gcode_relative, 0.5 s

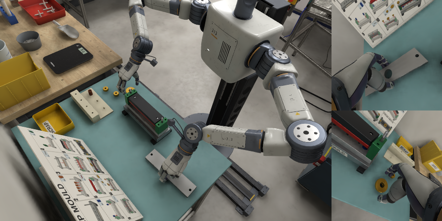R 490 -190 891, 0 0 -100, 98 17 0, 72, tips 15 3 124, 24 90 126, 6 90 126, -10 40 66, -21 39 60. L 553 276 865, 0 0 -100, -97 -24 0, 50, tips 15 -13 124, 24 -78 125, 7 -78 125, -9 -40 60, -21 -40 54. Base. Camera 784 535 1709, -36 -49 -79, -84 54 5

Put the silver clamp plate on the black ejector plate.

T1 G91 G1 X0.0 Y0.0 Z0.0 A0.0 B0.0 C0.0 S71.8
T2 G91 G1 X-1.9 Y-10.0 Z68.1 A0.0 B0.0 C0.0 S35.7
T2 M100 (ring) -0.8 -1.6 -1.2
T2 M100 (little) -0.5 -1.1 -1.6
